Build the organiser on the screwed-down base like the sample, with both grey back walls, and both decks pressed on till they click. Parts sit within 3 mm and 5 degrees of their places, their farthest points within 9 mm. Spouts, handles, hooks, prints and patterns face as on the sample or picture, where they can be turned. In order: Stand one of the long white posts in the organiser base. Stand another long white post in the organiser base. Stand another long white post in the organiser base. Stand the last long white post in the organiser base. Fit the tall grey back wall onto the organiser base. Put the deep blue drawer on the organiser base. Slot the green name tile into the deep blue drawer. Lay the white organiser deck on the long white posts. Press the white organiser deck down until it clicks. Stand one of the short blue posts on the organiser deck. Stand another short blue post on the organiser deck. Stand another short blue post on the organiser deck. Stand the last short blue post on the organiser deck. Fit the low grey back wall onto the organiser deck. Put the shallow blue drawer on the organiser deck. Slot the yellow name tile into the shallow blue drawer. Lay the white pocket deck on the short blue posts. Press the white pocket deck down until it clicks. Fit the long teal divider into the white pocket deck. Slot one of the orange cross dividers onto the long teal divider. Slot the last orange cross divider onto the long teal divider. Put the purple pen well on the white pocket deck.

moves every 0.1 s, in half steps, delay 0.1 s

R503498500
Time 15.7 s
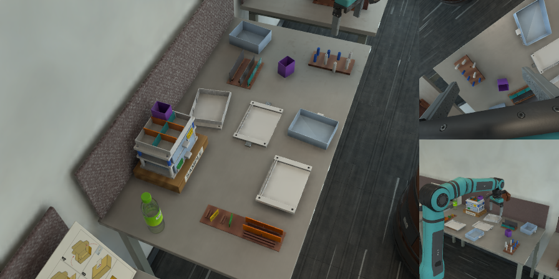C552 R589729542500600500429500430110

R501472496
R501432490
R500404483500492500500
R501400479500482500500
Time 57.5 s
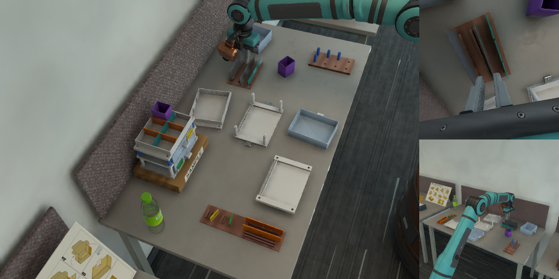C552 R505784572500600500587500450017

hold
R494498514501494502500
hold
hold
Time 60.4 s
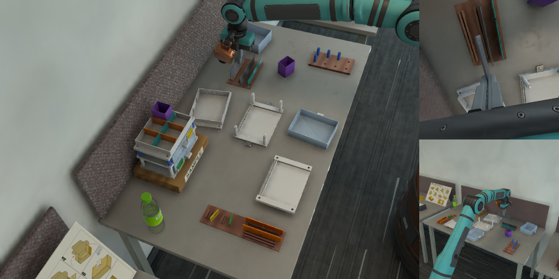C552 R503774552500600501591501458001

R512484369
R512490369
R512496369
R511514376
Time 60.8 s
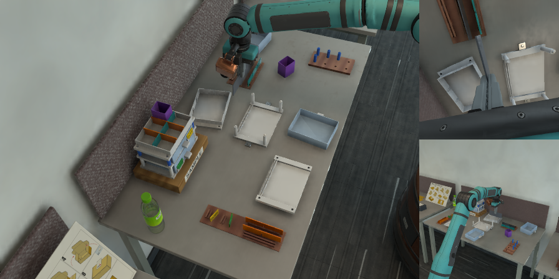C552 R504772531500600501591501458001

R509536390
R509558419
R505566454
R503568479
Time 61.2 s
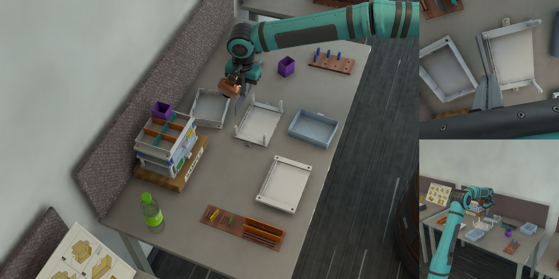C552 R505779514500600501591501458001

R502568495
R504556498
R503534501
hold
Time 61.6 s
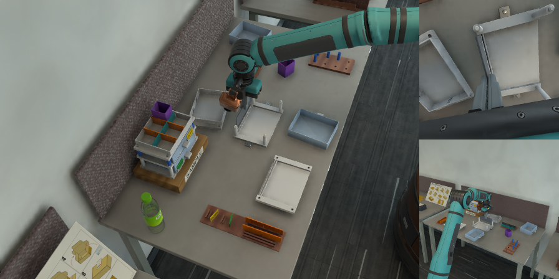C552 R505790512500600500591500458001

R503502501
hold
hold
R504496498495498503500
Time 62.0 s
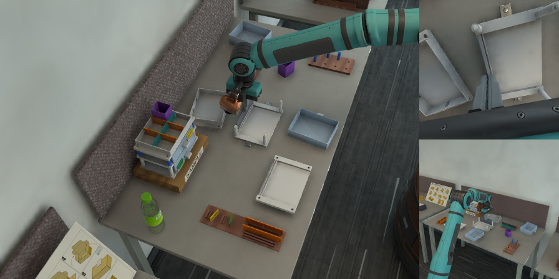C552 R505791512500600500591500458001

R505496497488498503500
hold
R504500500
R500502500
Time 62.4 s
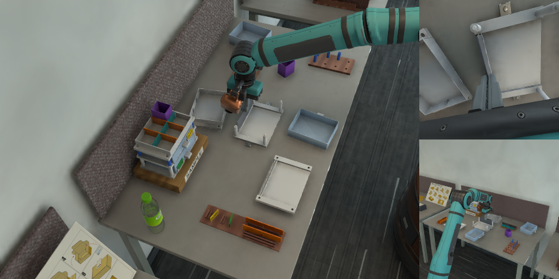C552 R506791512498600496591500458001

R498502501
R496502502
R495502503
R500502504
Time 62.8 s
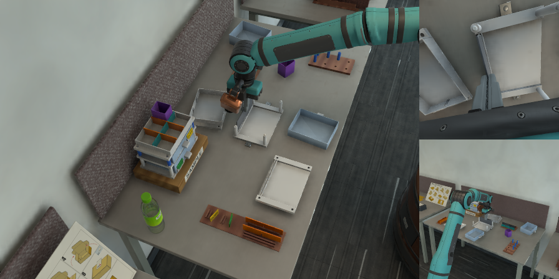C552 R505791512499600496591499458001

R505500506
R506502504504498500500
R504502498508498498500
R502504495510500498500
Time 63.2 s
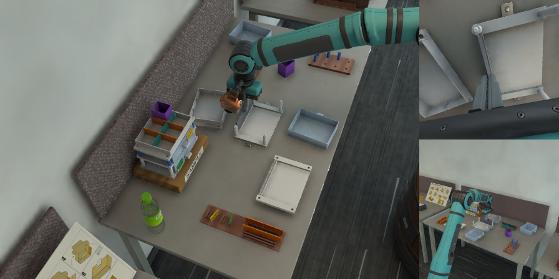C552 R506792513499600496591499459001

R502504495508500498500
R503504497
R501504497
R502502499
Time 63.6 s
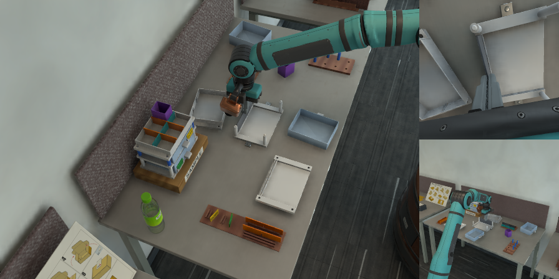C552 R506794512500600500591500458001

hold
hold
R502502499500500500516
hold
hold
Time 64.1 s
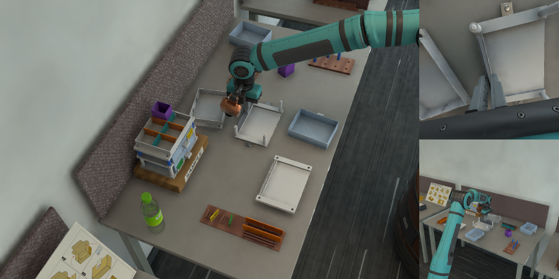C552 R506794512500600500591500458017

hold
R504472505
R505432511
R512408536
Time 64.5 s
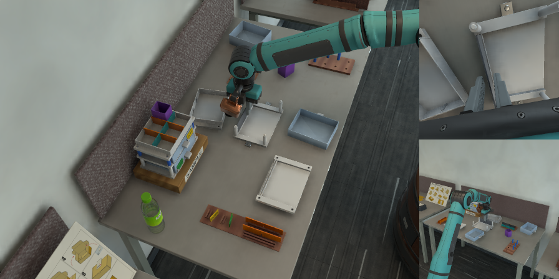C552 R506791513500600500591500459017

R521414570500504500500
R529440603
R534464623500506500500
R538478632500506500503
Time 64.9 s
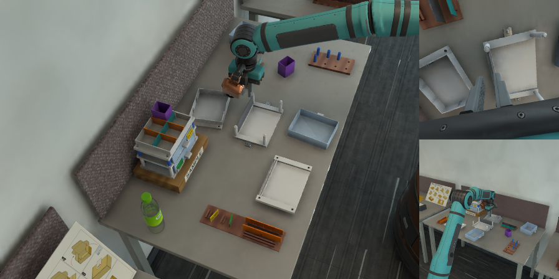C552 R509780527500600500590500457017

R538488635500508500500
R537494635
R538498633500506500500
R539500633502506499500
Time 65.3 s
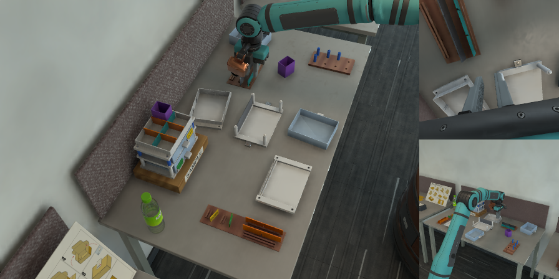C552 R515779549500600499588500453020

R538502633502508499500
R539506636
R538510635500506500500
R539512634501506502500
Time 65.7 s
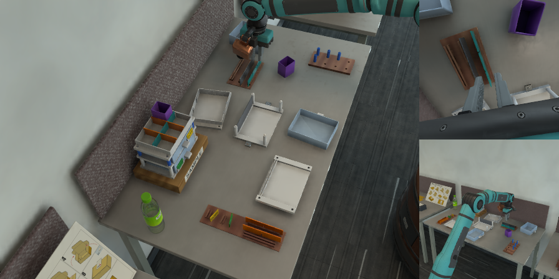C552 R521780571501600500587499450020

R537512633501508502500
R538516633
R538520633500506500500
R540522633502506499500
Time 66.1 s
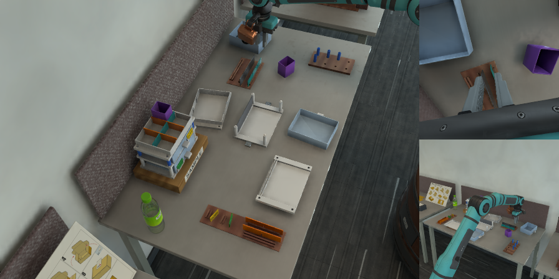C552 R527783593500600500585500447020

R538526632502508499500
R532520610
R520514568
R510504529
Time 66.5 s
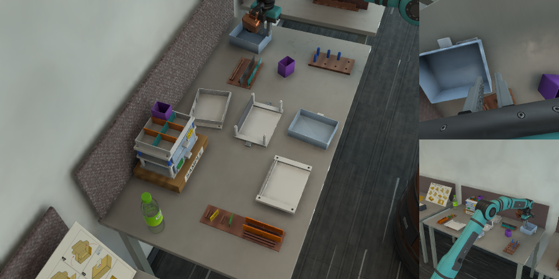C552 R532787612500600500583500444020

hold
hold
hold
R503516501
R503536501499502503500
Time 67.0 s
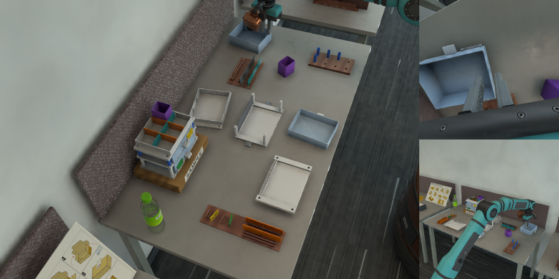C552 R532787613500600500583500444020

R502560499
R502568499
R502554499500500500500
R502532499
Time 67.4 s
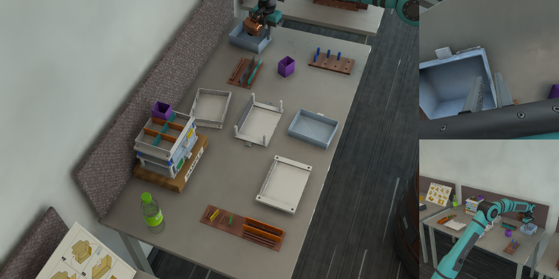C552 R533797613500600500582500443020

R502512499
hold
hold
R503498501500500500480
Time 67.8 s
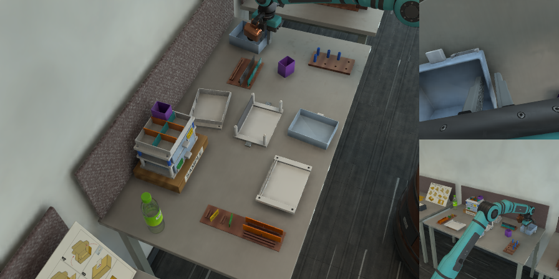C552 R533800613500600500582500443020

hold
hold
hold
R500492500
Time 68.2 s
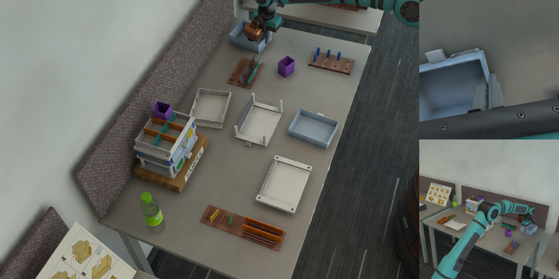C552 R533800613500600500582500443002

R500470500
R499440496
R499410477501508502500
R495392450501516502500
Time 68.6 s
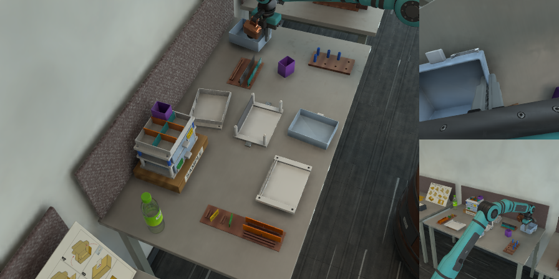C552 R532793612500600500582500443001

R491400416501526502500
R486416391501534502500
R482438371500540500500
R480454363500544500500
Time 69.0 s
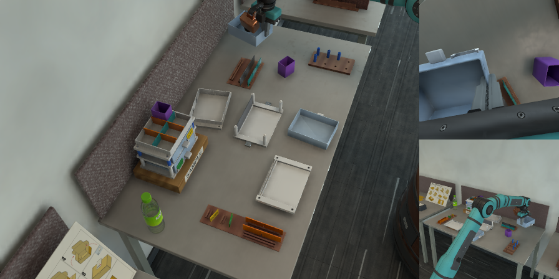C552 R530779596500600501571501429001

R480468359500546500500
R481474355499546501500
R483480355499546502500
R481486355499546502500
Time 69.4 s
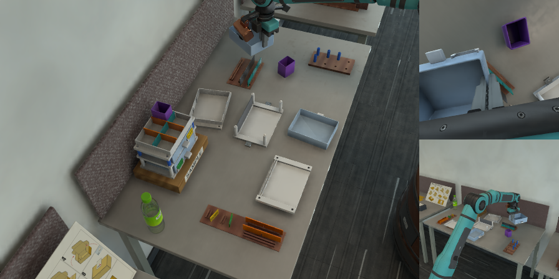C552 R527775573500600500550500413001

R482492356500548500500
R480496354500548500500
R481500356500548500500
R482502355499546502500
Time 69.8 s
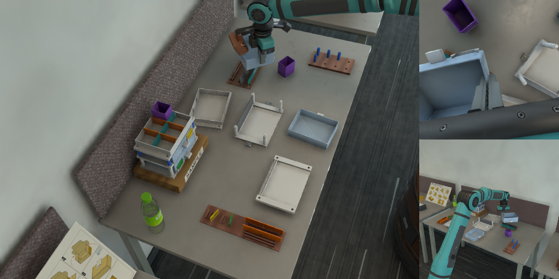C552 R523775549500600500524500403001

R481504355500546502500
R482508354500546502500
R480508355500546500500
R480514357500546500500
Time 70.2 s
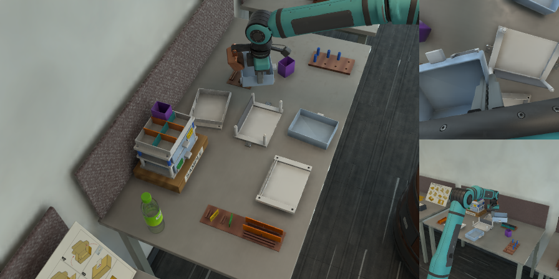C552 R519776525500600500498500400001

R481516356500546500500
R481518357500546502500
R482520357500546502500
R482520365500544500500
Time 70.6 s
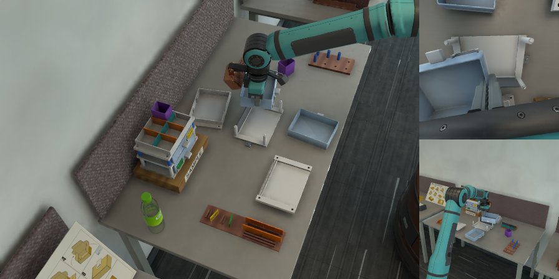C552 R516780501500600500471500404001

R488516403500532500500
hold
R501500482
R503496497
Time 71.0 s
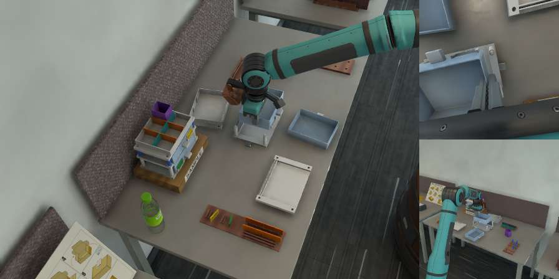C552 R514782489500600500458500409001

hold
hold
R502502499
R502510499
R502532499
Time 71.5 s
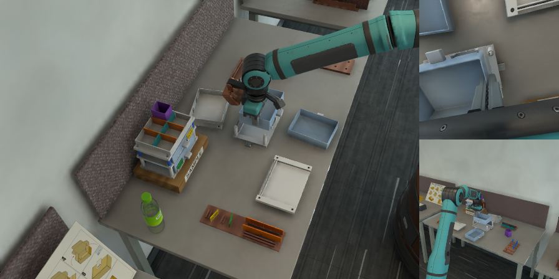C552 R514783489500600500458500409001

R502552499
R502568499
R502570499
R503556501
